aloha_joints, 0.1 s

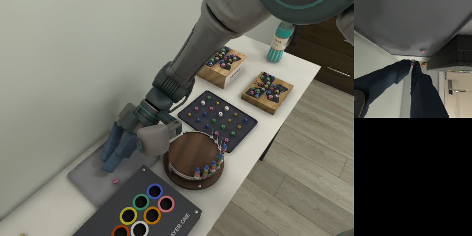R joints 23 63 88 74 64 -136, 665 -37 54, 34 80 -50, -87 47 16, 6. Torso joints 103. Base. Camera 410 145 565, 25 -58 -78, -92 -39 0
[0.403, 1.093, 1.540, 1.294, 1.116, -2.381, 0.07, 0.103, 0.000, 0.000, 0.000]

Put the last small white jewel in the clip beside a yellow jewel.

[0.487, 1.034, 1.613, 1.246, 1.143, -2.407, 0.05, 0.103, 0.000, 0.000, 0.000]
